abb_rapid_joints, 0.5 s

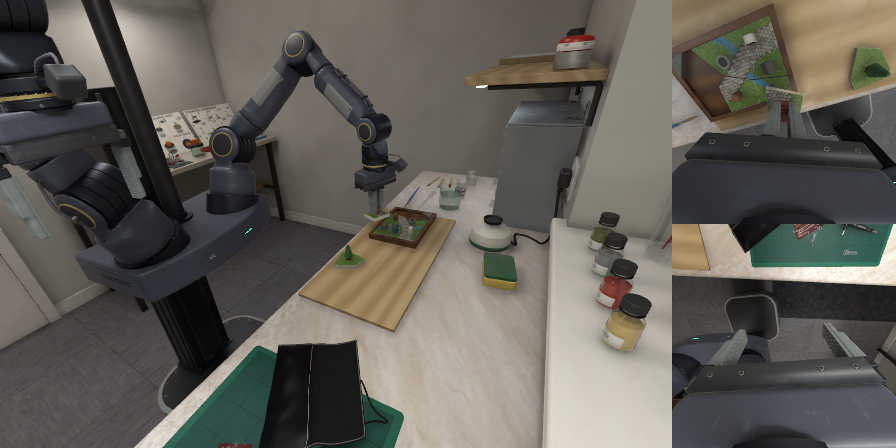R joints -8 -10 -10 104 -22 85 0, 313 -325 1117, 0 0 -100, 0 -100 0, 110. L joints 11 40 12 92 -35 54 -9, 508 237 878, 0 0 -100, -51 -86 0, 10. Torso joints 506. Base. Camera 762 -512 1253, -41 79 -47, 90 42 -9
T_ROB_R: MoveAbsJ [-7.7,-10.2,-10.0,104.2,-21.8,85.4,-0.4], vmax, fine, tool0;
T_ROB_R: g_MoveTo 110.0;
T_ROB_L: MoveAbsJ [10.9,39.8,12.3,92.3,-35.4,53.7,-9.3], vmax, fine, tool0;
T_ROB_L: g_MoveTo 9.5;
Set_torso [505.6];
Set_base [0.0,0.0,0.0];

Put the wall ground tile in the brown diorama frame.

T_ROB_R: MoveAbsJ [-7.7,-10.2,-9.9,104.2,-21.9,85.5,-0.4], vmax, fine, tool0;
T_ROB_L: MoveAbsJ [27.1,43.1,23.3,81.2,-41.5,61.2,-65.8], vmax, fine, tool0;
T_ROB_L: g_MoveTo 0.2;
Set_base [-0.1,0.0,0.0];
